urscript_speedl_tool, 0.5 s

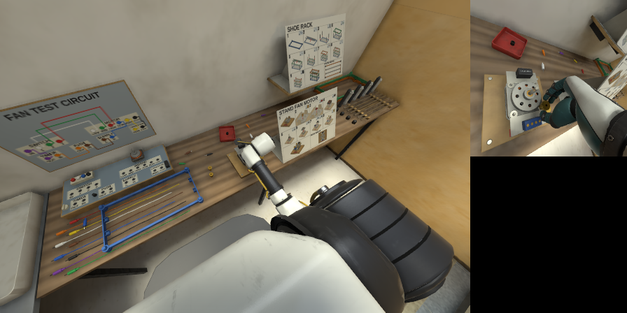R 111 656 483, 0 100 -1, 17 1 99, 23, tips 15 28 124, 23 66 125, 6 66 125, -10 41 61, -22 40 55. Base. Head -29 55. Camera 1553, 0 82 57, 100 0 0

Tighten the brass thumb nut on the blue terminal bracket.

speedl(in_tool([0.000, -0.001, 0.003, 0.01, -0.02, -1.84]), a=5)
rq_move(192)
set_thumb([0.000, 0.000, 0.000])
set_index([0.000, 0.000, 0.000])
set_middle([0.000, 0.000, 0.000])
set_ring([0.001, -0.003, 0.007])
set_little([0.000, 0.000, 0.003])
set_base([0.000, 0.000, 0.000])
set_head([0.00, 0.00])
